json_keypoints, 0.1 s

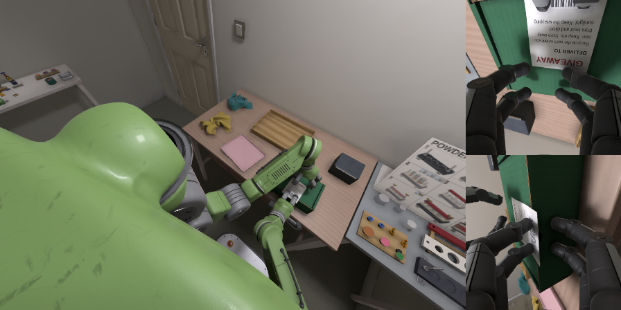R 431 13 67, 88 2 -48, -48 -1 -88, 21, tips 19 -20 146, 18 17 147, -18 18 146, -18 -20 146. L 530 -2 106, 21 -27 -94, 7 96 -26, 39, tips 13 31 148, 18 -24 147, -18 -24 147, -18 24 146. Base. Camera 82 47 762, 42 37 -83, 66 -75 0
{"right": {"points": [326.2, 10.0, 124.9, 441.2, 12.7, 85.1, 421.3, 12.4, 49.0], "thumb": [18.7, -19.9, 146.4], "index": [18.4, 17.3, 146.8], "middle": [-18.4, 17.6, 146.0], "ring": [-18.4, -20.0, 146.0]}, "left": {"points": [505.2, 30.9, 219.2, 532.0, 26.5, 98.7, 528.1, -29.8, 114.1], "thumb": [12.8, 30.7, 148.0], "index": [18.4, -23.8, 146.7], "middle": [-18.4, -23.9, 146.7], "ring": [-18.4, 24.4, 146.5]}, "base": [0.0, 0.0, 0.000]}

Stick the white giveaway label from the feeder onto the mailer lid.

{"right": {"points": [334.8, 8.9, 115.6, 444.1, 10.6, 64.9, 433.3, 10.5, 46.1], "thumb": [18.7, -13.1, 144.7], "index": [18.4, 7.3, 143.9], "middle": [-18.4, 7.2, 143.3], "ring": [-18.4, -11.7, 143.8]}, "left": {"points": [486.4, 30.0, 211.7, 510.0, 22.9, 91.3, 507.7, -28.2, 105.6], "thumb": [18.8, 24.7, 147.0], "index": [18.4, -24.2, 146.9], "middle": [-18.4, -23.6, 146.8], "ring": [-18.4, 24.0, 146.8]}, "base": [-0.1, -0.1, 0.000]}
